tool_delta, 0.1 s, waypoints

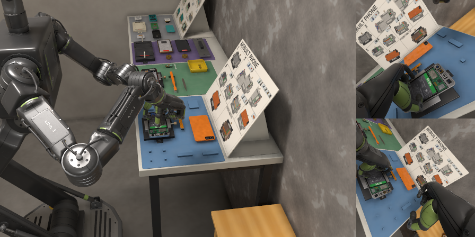R -33 725 1040, 0 100 0, 79 0 62, 25, tips 17 19 107, 17 74 108, 6 43 74, -10 41 66, -22 40 59. L -83 829 1218, 1 100 0, -99 1 -13, 29, tips 16 -16 112, 16 -77 112, 7 -44 68, -10 -41 60, -21 -40 54. Base. Camera 868, 0 56 83, 100 1 0

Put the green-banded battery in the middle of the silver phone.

R501500500500500500501t500500500i500500500m500500500r500500500l500500499 L479472489501500499490t501493495i501508496m500500506r500500505l500501505 B500499500
